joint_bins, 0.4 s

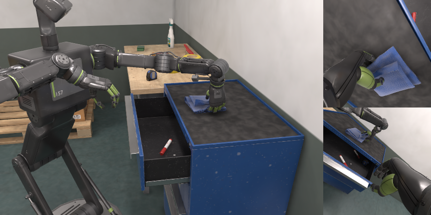R joints 104 41 -82 142 -113 64 -117, 332 -2 1119, 15 18 -97, 65 72 23, 25, tips 15 27 124, 21 67 125, 4 67 125, -12 67 121, -28 70 109. L joints 80 42 -68 51 60 -108 -39, 513 468 1001, -56 59 -58, -47 35 81, 31, tips 15 -23 124, 21 -69 125, 4 -70 125, -13 -70 121, -28 -71 109. Torso joints 445. Camera 1060 -658 1560, -53 73 -43, 81 59 0

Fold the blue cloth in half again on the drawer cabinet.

128 128 128 128 128 128 128 66 128 128 128 128 128 128 128 128 128 128 128 128 128 128 128 124 136 142 139 140 139 131 82 128 128 128 128 128 128 128 128 128 128 128 128 128 128 128 128
